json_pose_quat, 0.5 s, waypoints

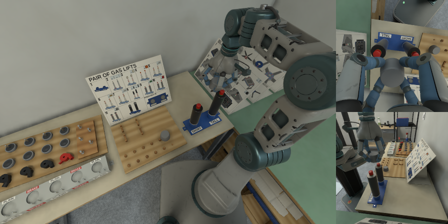R 483 -44 304, 1 0 -100, 17 99 0, 48, tips 0 -34 156, 35 0 157, 0 34 157, -33 0 157. Base. Head 1 57. Camera 10 165 785, 55 1 -84, 2 -100 0
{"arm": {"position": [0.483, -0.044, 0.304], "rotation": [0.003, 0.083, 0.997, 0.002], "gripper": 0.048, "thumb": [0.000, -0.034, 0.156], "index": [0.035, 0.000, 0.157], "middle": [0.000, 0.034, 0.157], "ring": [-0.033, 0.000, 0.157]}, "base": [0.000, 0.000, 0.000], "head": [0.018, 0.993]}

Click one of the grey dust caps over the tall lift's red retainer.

{"arm": {"position": [0.491, -0.093, 0.283], "rotation": [0.002, 0.081, 0.997, 0.000], "gripper": 0.033, "thumb": [0.000, -0.015, 0.149], "index": [0.005, 0.000, 0.143], "middle": [0.000, 0.003, 0.142], "ring": [-0.003, 0.000, 0.143]}, "head": [0.016, 0.993]}
